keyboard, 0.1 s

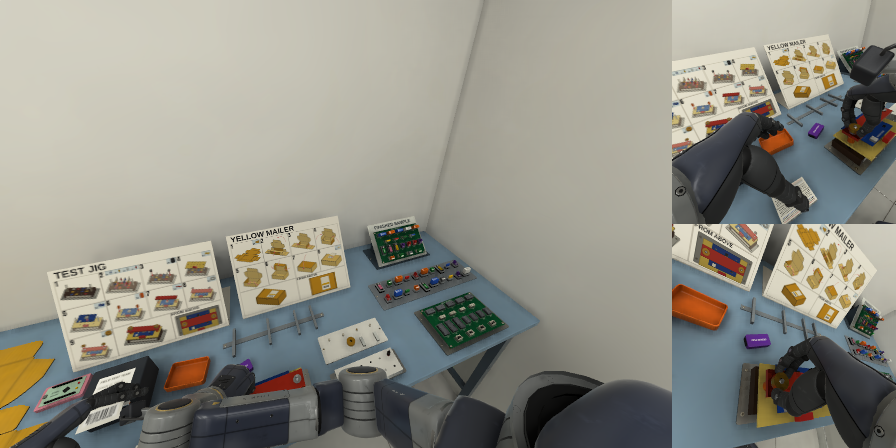R -231 614 224, 0 100 0, 9 0 100, 20, tips 15 29 124, 24 63 125, 6 64 125, -10 43 56, -22 42 51. L -414 568 161, 53 83 19, 6 19 -98, 96, tips 15 12 123, 21 -106 124, 4 -106 125, -13 -107 122, -28 -104 102. Base. Camera 715, 0 53 85, 100 0 0

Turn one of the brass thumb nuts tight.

R> f1 x13 thumb -2 -6 2 index 1 2 0 middle 0 4 1
